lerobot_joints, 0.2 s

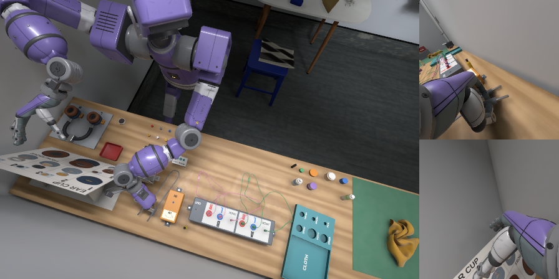R joints 4 133 32 135 -129 70 -13, 529 -230 387, 73 27 -63, 44 -89 12, 96, tips 15 -12 123, 21 106 124, 4 106 125, -13 107 122. L joints 79 -1 -57 56 3 -98 117, 627 55 17, 20 -7 -98, -32 -95 0, 2, tips 18 -34 106, 18 -57 108, 7 -44 63, -10 -42 56. Torso joints 431. Base. Camera 615 303 961, -38 -6 -92, -27 96 5
{"right_j1.pos": 4.2, "right_j2.pos": 133.2, "right_j3.pos": 31.6, "right_j4.pos": 135.1, "right_j5.pos": -128.8, "right_j6.pos": 69.9, "right_j7.pos": -12.7, "right_grip.pos": 100, "right_thumb_x.pos": 14.9, "right_thumb_y.pos": -12.0, "right_thumb_z.pos": 123.1, "right_index_x.pos": 21.1, "right_index_y.pos": 105.6, "right_index_z.pos": 124.2, "right_middle_x.pos": 3.9, "right_middle_y.pos": 106.3, "right_middle_z.pos": 125.3, "right_ring_x.pos": -12.5, "right_ring_y.pos": 106.7, "right_ring_z.pos": 121.6, "left_j1.pos": 78.7, "left_j2.pos": -0.8, "left_j3.pos": -57.1, "left_j4.pos": 56.1, "left_j5.pos": 3.3, "left_j6.pos": -97.8, "left_j7.pos": 117.3, "left_grip.pos": 2, "left_thumb_x.pos": 17.7, "left_thumb_y.pos": -34.2, "left_thumb_z.pos": 105.8, "left_index_x.pos": 18.4, "left_index_y.pos": -57.1, "left_index_z.pos": 107.8, "left_middle_x.pos": 6.8, "left_middle_y.pos": -44.4, "left_middle_z.pos": 63.1, "left_ring_x.pos": -10.1, "left_ring_y.pos": -41.9, "left_ring_z.pos": 56.1, "t1.pos": 430.8, "forward.pos": 0.0, "left.pos": 0.0, "turn_left.pos": 0.0}

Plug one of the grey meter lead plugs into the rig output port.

{"right_j1.pos": 4.0, "right_j2.pos": 133.2, "right_j3.pos": 31.5, "right_j4.pos": 135.1, "right_j5.pos": -129.0, "right_j6.pos": 69.9, "right_j7.pos": -12.6, "right_grip.pos": 100, "right_thumb_x.pos": 14.9, "right_thumb_y.pos": -12.0, "right_thumb_z.pos": 123.1, "right_index_x.pos": 21.1, "right_index_y.pos": 105.6, "right_index_z.pos": 124.3, "right_middle_x.pos": 3.9, "right_middle_y.pos": 106.3, "right_middle_z.pos": 125.3, "right_ring_x.pos": -12.6, "right_ring_y.pos": 106.7, "right_ring_z.pos": 121.6, "left_j1.pos": 81.7, "left_j2.pos": 1.6, "left_j3.pos": -57.4, "left_j4.pos": 58.8, "left_j5.pos": 7.7, "left_j6.pos": -100.1, "left_j7.pos": 105.8, "left_grip.pos": 0, "left_thumb_x.pos": 18.8, "left_thumb_y.pos": -42.4, "left_thumb_z.pos": 101.6, "left_index_x.pos": 20.2, "left_index_y.pos": -47.6, "left_index_z.pos": 102.7, "left_middle_x.pos": 6.8, "left_middle_y.pos": -44.3, "left_middle_z.pos": 63.4, "left_ring_x.pos": -10.1, "left_ring_y.pos": -43.7, "left_ring_z.pos": 55.3, "t1.pos": 431.4, "forward.pos": 0.0, "left.pos": 0.0, "turn_left.pos": 0.0}
